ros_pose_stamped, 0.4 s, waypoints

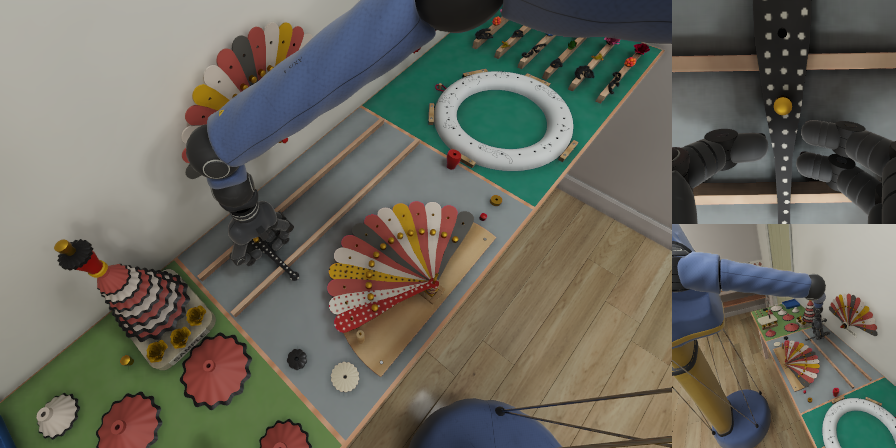R 832 33 780, 1 0 -100, -7 -100 0, 25, tips 0 -25 159, 15 24 160, -15 22 161. Base. Camera 377 166 1590, 40 -32 -86, -72 -69 -8
pose: {position: {x: 0.8323, y: 0.0332, z: 0.7800}, orientation: {x: 0.999, y: -0.034, z: 0.004, w: 0.002}}
gripper: {position: 0.0252}
thumb: {thumb_x: 0.0000, thumb_y: -0.0249, thumb_z: 0.1589}
index: {index_x: 0.0152, index_y: 0.0235, index_z: 0.1603}
middle: {middle_x: -0.0152, middle_y: 0.0221, middle_z: 0.1605}
base: {forward: 0.0000, left: 0.0000, turn_left: 0.000}

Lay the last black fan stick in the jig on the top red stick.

pose: {position: {x: 0.8323, y: 0.0325, z: 0.7796}, orientation: {x: 1.000, y: -0.030, z: 0.006, w: 0.002}}
gripper: {position: 0.0130}
thumb: {thumb_x: 0.0000, thumb_y: -0.0199, thumb_z: 0.1589}
index: {index_x: 0.0152, index_y: 0.0157, index_z: 0.1603}
middle: {middle_x: -0.0152, middle_y: 0.0128, middle_z: 0.1605}
base: {forward: 0.0000, left: -0.0001, turn_left: 0.000}
